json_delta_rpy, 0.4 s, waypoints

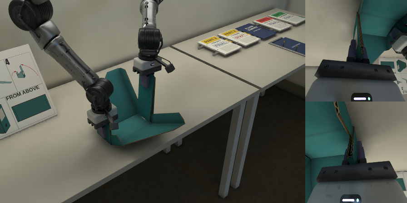R 37 -227 35, 0 0 -100, -18 -98 0, 9. L 73 -29 164, -1 -7 -100, -18 -98 7, 7. Base. Camera 745 -829 781, -52 65 -56, 78 63 0

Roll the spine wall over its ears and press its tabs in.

{"right": {"position": {"x": -1.0, "y": 0.6, "z": -7.1}, "rotation": {"roll": 0.6, "pitch": 0.1, "yaw": 0.0}, "grip": 0.00}, "left": {"position": {"x": 3.7, "y": 20.1, "z": -2.3}, "rotation": {"roll": -6.7, "pitch": 1.1, "yaw": -0.1}, "grip": 0.00}, "base": {"forward": 0.0, "left": 0.3, "turn_left": 0.0}}
